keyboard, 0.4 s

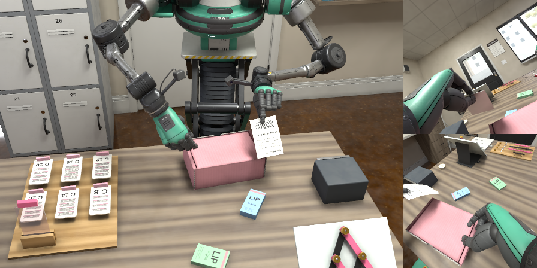R -25 800 1045, 43 79 43, 35 30 -89, 12, tips 15 28 124, 15 66 126, 6 44 75, -10 40 67, -21 39 60. L 178 759 1086, -3 52 -85, -10 85 52, 0, tips 15 -42 124, 17 -52 125, 7 -45 63, -10 -42 56, -22 -42 51. Base. Camera 937, 0 60 80, 100 0 0

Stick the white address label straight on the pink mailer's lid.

R> x1 L> a86 f6 w9 q1
